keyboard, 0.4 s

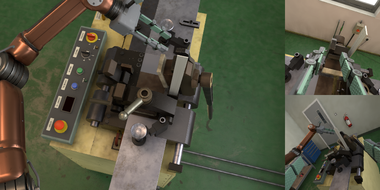R 222 725 -155, -18 7 98, 94 30 15, 138. L 63 839 511, 78 60 -19, -24 0 -97, 40. Camera 2067, 0 93 36, 100 0 0

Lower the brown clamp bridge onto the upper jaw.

L> d17 f12 s4
